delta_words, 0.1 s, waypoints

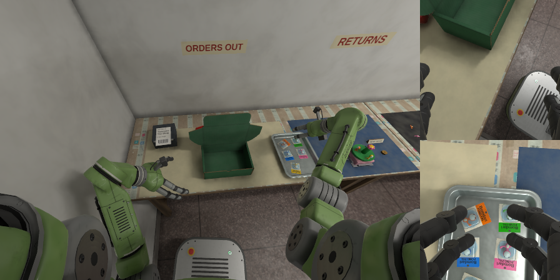R 454 643 511, -13 87 48, 98 3 21, 42, tips 18 -32 147, 18 26 146, -18 27 146, -18 -26 146. L -135 593 254, 51 80 32, 48 4 -88, 126, tips 18 74 147, 18 -74 147, -18 -74 147, -18 74 147. Base. Camera 1566, 0 81 59, 100 0 0

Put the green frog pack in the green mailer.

R right 30 down 4 away 46 tipnear 1 cw 6 tipright 2 open 1t500502500i500503500m500503500r500497500 L right 0 B500500500
